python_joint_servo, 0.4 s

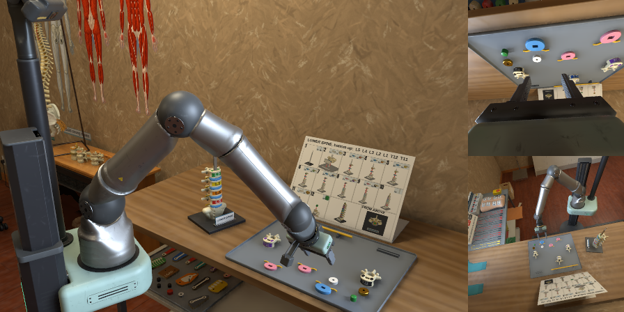R joints 65 40 26 106 43 26 -103, 531 -309 106, 58 20 -79, -33 94 0, 62. Torso joints 476. Base. Camera -198 -1058 754, 49 81 -33, 85 -52 -1
arm.servo_j([1.127, 0.699, 0.457, 1.850, 0.749, 0.461, -1.794])
arm.gripper.move(0.062)
torso.move(0.476)
base.move(0.000, 0.000, 0.000)

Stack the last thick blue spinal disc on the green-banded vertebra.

arm.servo_j([1.129, 0.720, 0.439, 1.820, 0.762, 0.438, -1.766])
